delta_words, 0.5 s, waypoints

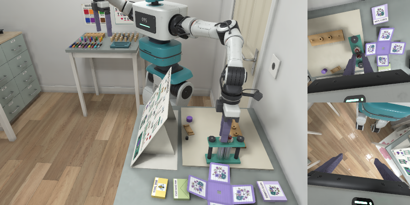R -298 373 1333, 0 100 0, 61 0 -80, 128. L 253 602 671, 0 100 0, -11 0 -99, 24. Base. Camera 1539, -2 55 84, 100 3 0

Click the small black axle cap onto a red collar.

R right 0 L left 15 up 30 away 15 tipaway 0 B500500500
